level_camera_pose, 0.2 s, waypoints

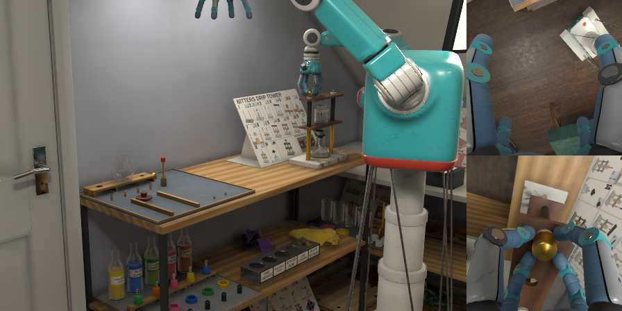R 303 337 2417, -1 100 -2, -33 2 94, 32, tips 0 -23 123, 22 0 123, 0 22 123, -22 0 123. L -27 26 1705, 0 100 0, 31 0 95, 126, tips 0 73 123, 73 0 123, 0 -73 123, -73 0 123. Base. Camera 1493, 0 24 97, 100 0 0
R576584854499600498467502594032t500500500i500500500m500500500r500500500 L493507676500600500531500595126t500500500i500500500m500500500r500500500 B500500500

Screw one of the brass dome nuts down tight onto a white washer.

R576584854501600498427502568028t500504500i496500500m500497500r503500500
